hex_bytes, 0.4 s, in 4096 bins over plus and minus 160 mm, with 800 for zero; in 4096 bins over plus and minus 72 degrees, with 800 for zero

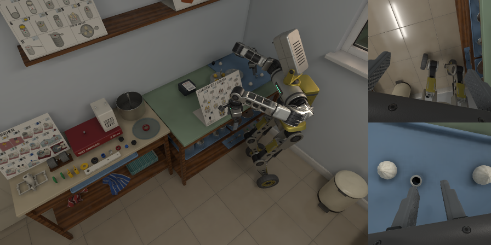R 611 1278 1657, 29 94 -17, -50 0 -86, 32. L 249 988 843, 0 100 0, -12 0 99, 110. Base. Camera 2154, -2 76 64, 100 3 0

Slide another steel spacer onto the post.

88370F88B7F480280CB45800800800800800800000800800800
